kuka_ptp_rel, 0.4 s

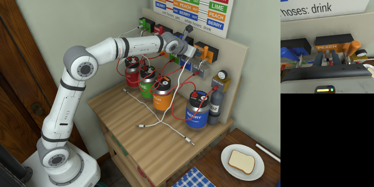R joints 25 28 76 12 21 166, 769 -306 415, 78 -27 -57, -33 -94 0, 31. Torso joints 491. Base. Camera -83 -614 966, 57 47 -67, 56 -82 -9

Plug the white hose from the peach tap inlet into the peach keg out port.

PTP_REL {A1 0.24, A2 -5.99, A3 5.45, A4 0.25, A5 0.56, A6 -0.33}
